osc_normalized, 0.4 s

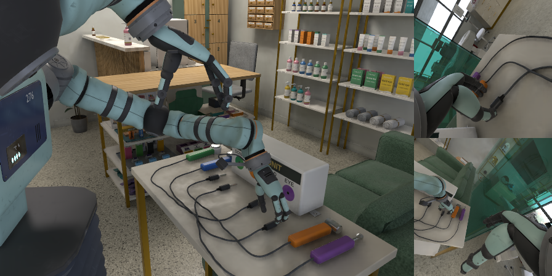R 393 -100 369, 0 0 -100, 100 0 0, 81, tips 13 -10 103, 18 89 104, 3 90 105. L 584 58 44, 12 6 -99, -46 89 0, 37, tips 13 -15 104, 18 -64 105, 4 -64 105. Camera 377 -576 503, 8 92 -38, 100 -8 0

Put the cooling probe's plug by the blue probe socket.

[0.000, 0.000, 0.000, 0.000, 0.000, 0.000, -1.00, 0.000, 0.000, 0.000, 0.000, 0.000, 0.000, 0.000, 0.000, 0.000, -0.001, 0.002, -0.176, 0.000, 0.000, 0.000, 0.40, 0.001, -0.030, 0.001, 0.000, 0.048, 0.000, 0.000, 0.048, 0.000]
